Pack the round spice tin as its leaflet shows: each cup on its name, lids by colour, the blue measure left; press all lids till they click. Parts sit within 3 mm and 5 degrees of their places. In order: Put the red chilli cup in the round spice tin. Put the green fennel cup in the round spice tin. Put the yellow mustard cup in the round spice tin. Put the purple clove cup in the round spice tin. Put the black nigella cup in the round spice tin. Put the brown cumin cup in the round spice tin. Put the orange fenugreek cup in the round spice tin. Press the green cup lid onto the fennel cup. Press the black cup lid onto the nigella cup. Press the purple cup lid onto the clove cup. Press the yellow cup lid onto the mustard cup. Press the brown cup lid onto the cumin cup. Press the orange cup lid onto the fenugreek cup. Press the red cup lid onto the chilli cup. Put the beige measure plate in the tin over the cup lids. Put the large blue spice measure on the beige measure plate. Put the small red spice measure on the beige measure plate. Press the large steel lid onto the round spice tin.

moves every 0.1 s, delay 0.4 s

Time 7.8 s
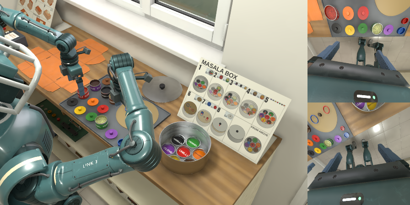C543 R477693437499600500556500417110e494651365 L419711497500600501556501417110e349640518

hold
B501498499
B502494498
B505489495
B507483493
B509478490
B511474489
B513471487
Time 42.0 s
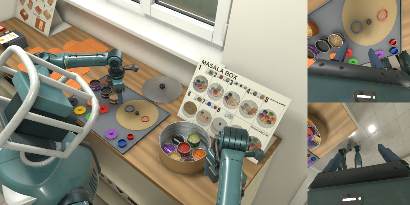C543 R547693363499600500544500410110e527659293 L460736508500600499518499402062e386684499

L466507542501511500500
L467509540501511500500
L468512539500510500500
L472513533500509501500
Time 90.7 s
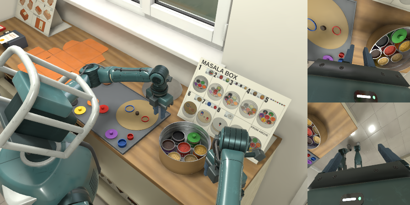C543 R547693362499600500544500410110e527659293 L508734476501600500574499432028e437696496

L453504521
L453505521
L452505521
L453505521
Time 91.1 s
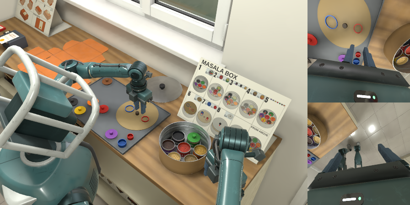C543 R547693362499600500544500410110e527659293 L484736487501600500574500432028e414695501

L453504521
L453504521
L453504521
L453504522e465478478
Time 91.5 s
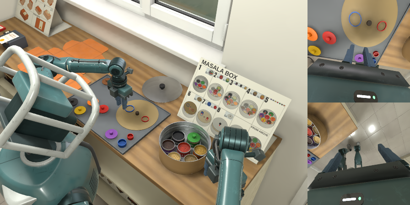C543 R547693362499600500544500410110e527659293 L463738496501600500573500432028e391688500

L453505522e469479477
L453505522e474479477
L453506521e477484478
L453507521
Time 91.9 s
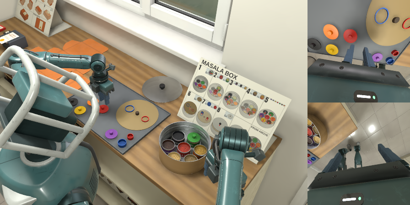C543 R547693362499600500544500410110e527659293 L442740505500600500573500432028e371676492

L454509521
L456512520
L462513517
L471512513
